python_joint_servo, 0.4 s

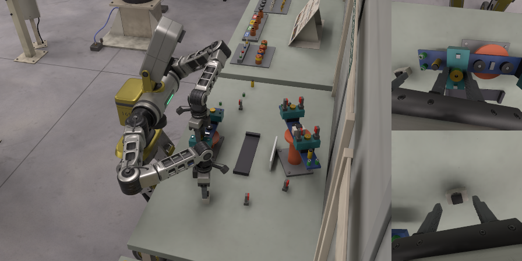R joints 90 75 -85 120 -88 94 31, 363 -314 914, 0 0 -100, 25 -97 0, 66. L joints 124 -5 -97 97 -57 78 88, 284 -104 1002, 0 0 -100, 15 99 0, 34. Torso joints 347. Base. Camera 743 -1414 2206, -26 72 -64, 95 30 -5
right.servo_j([1.564, 1.301, -1.487, 2.093, -1.532, 1.644, 0.545])
right.gripper.move(0.066)
left.servo_j([2.159, -0.079, -1.695, 1.700, -1.000, 1.353, 1.528])
left.gripper.move(0.034)
torso.move(0.347)
base.move(0.000, 0.000, 0.000)

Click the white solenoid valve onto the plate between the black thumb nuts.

right.servo_j([1.565, 1.302, -1.486, 2.094, -1.531, 1.645, 0.545])
left.servo_j([2.318, -0.106, -1.824, 1.700, -0.830, 1.223, 2.352])
